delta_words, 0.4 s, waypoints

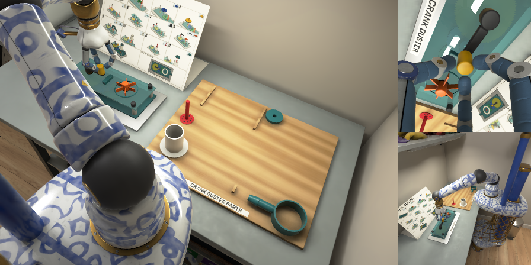R -276 667 775, 1 100 0, 46 0 89, 25, tips 0 -21 144, 18 10 145, -17 10 145. Base. Camera 785, 6 79 61, 100 -7 0

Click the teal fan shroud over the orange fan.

R right 48 up 29 near 40 cw 2 open 59t500468502i527516501m473516501 B500500500
